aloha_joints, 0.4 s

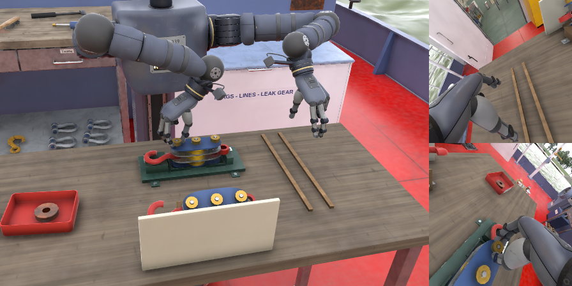R joints 113 6 -111 106 -73 104 -2, 412 -58 94, 1 0 -100, 6 -100 0, 18, tips 14 29 124, 24 63 126, 6 61 125, -10 42 56, -22 41 51. L joints 106 69 -98 122 65 -75 64, 511 291 143, 2 0 -100, -99 -13 -2, 96, tips 16 12 123, 24 -106 124, 7 -106 126, -10 -40 66, -21 -39 60. Torso joints 639. Base. Camera 1387 -341 734, -78 32 -54, 35 93 4
[1.859, 1.211, -1.707, 2.138, 1.139, -1.311, 1.123, 1.00, 0.016, 0.012, 0.123, 0.024, -0.106, 0.124, 0.007, -0.106, 0.126, -0.010, -0.040, 0.066, -0.021, -0.039, 0.060, 1.973, 0.113, -1.940, 1.844, -1.273, 1.823, -0.036, 0.19, 0.014, 0.029, 0.124, 0.024, 0.063, 0.126, 0.006, 0.061, 0.125, -0.010, 0.042, 0.056, -0.022, 0.041, 0.051, 0.639, 0.000, 0.000, 0.000]

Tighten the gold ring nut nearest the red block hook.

[1.858, 1.209, -1.707, 2.138, 1.139, -1.311, 1.124, 1.00, 0.015, 0.012, 0.123, 0.024, -0.106, 0.124, 0.007, -0.106, 0.126, -0.010, -0.040, 0.066, -0.021, -0.039, 0.059, 1.918, 0.146, -1.977, 1.584, -0.894, 1.798, 0.512, 0.03, 0.018, 0.044, 0.120, 0.022, 0.054, 0.123, 0.006, 0.056, 0.123, -0.011, 0.043, 0.056, -0.021, 0.041, 0.051, 0.639, 0.000, 0.000, 0.000]
